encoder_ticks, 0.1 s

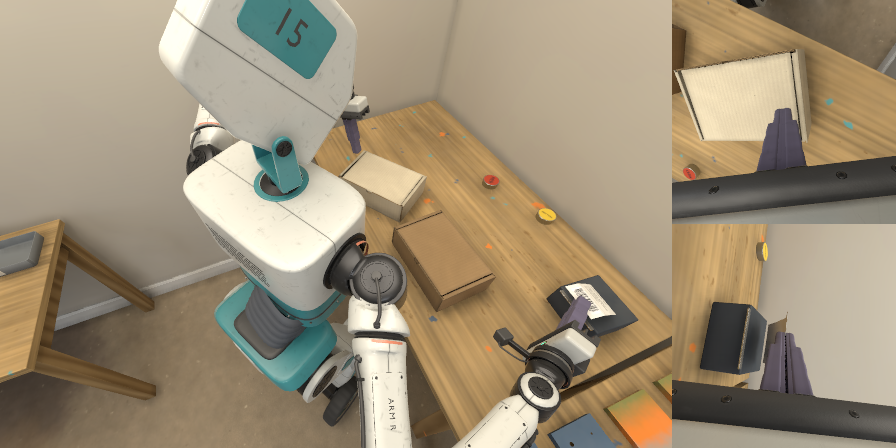R joints 104 145 -117 125 146 -10 18, 348 -556 145, 98 -10 -18, 17 -12 98, 0. L joints 122 40 -118 100 -58 68 -126, 465 136 143, 1 -26 -97, -6 96 -26, 0. Torso joints 265. Base. Camera -157 -357 794, 43 42 -80, 65 -76 -6
3229,3697,721,3473,3713,1933,2251,0,3441,2503,705,3190,1391,2825,611,0,265,0,0,2048

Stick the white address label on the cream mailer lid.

3212,3704,754,3488,3683,1928,2305,0,3441,2502,705,3190,1391,2825,612,0,265,0,0,2048
